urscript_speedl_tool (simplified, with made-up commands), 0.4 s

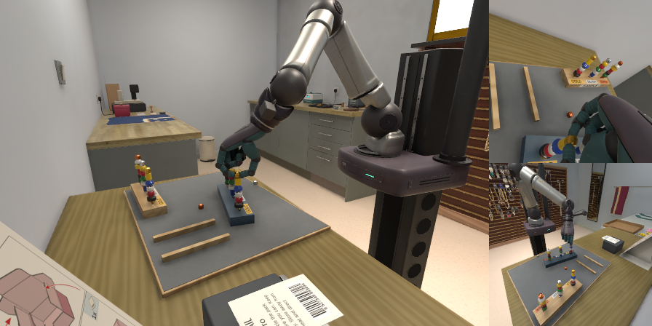R -21 219 583, 0 100 -1, -97 0 24, 3, tips 17 33 106, 19 58 108, 6 44 64, -10 42 57, -22 41 52. Base. Camera 334, -1 30 96, 100 2 0

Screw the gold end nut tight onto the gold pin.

speedl(in_tool([-0.002, -0.002, 0.000, 0.01, 0.01, 2.04]), a=5)
rq_move(255)
set_thumb([0.000, 0.000, 0.000])
set_index([0.000, 0.000, 0.000])
set_middle([0.000, 0.000, 0.000])
set_ring([0.000, 0.000, 0.000])
set_little([0.000, 0.000, 0.000])
set_base([0.000, 0.000, 0.000])
